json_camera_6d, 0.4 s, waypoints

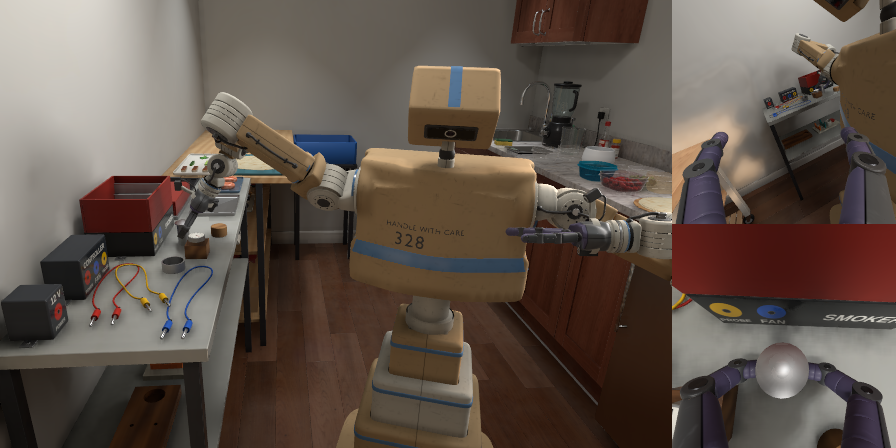R -439 29 1355, -55 80 23, -11 -34 94, 26, tips 0 -23 129, 0 20 129. L 346 20 892, -98 -1 17, 17 -6 98, 126, tips 0 75 146, 0 -74 147. Base. Camera 525, 3 -94 -34
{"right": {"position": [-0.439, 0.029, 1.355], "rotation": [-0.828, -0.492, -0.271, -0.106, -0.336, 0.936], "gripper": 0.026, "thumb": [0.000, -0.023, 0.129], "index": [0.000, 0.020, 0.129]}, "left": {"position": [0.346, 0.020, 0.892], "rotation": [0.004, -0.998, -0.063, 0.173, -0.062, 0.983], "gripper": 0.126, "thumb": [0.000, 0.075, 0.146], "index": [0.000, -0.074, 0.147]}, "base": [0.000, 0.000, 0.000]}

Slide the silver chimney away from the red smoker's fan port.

{"right": {"position": [-0.432, 0.027, 1.358], "rotation": [-0.827, -0.492, -0.271, -0.106, -0.336, 0.936], "gripper": 0.011, "thumb": [0.000, -0.015, 0.126], "index": [0.000, 0.009, 0.125]}, "left": {"position": [0.346, 0.020, 0.892], "rotation": [0.004, -0.998, -0.063, 0.173, -0.062, 0.983], "gripper": 0.126, "thumb": [0.000, 0.075, 0.146], "index": [0.000, -0.074, 0.147]}, "base": [0.000, 0.000, 0.000]}
